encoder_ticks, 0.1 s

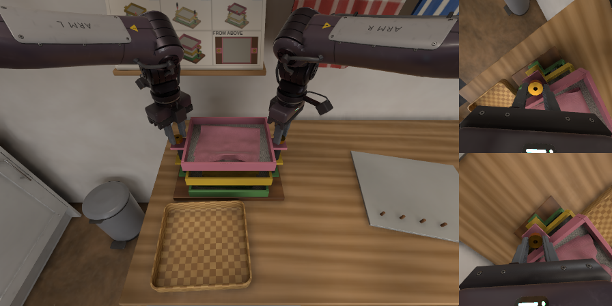R joints 119 21 -122 77 -76 31 92, 574 -150 191, 1 0 -100, -77 64 -1, 27. L joints 125 18 -131 79 -67 37 17, 573 153 191, 0 0 -100, 77 -64 0, 29. Torso joints 682. Base. Head 0 47. Camera 136 0 593, 68 0 -73, 0 -100 0
3405,2282,663,2924,1184,2395,3098,27,3466,2252,554,2948,1282,2473,2243,29,682,0,0,2048,2048,2582

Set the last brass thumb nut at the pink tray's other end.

3405,2285,664,2929,1186,2393,3102,42,3462,2249,553,2943,1283,2474,2241,44,682,0,0,2048,2048,2583
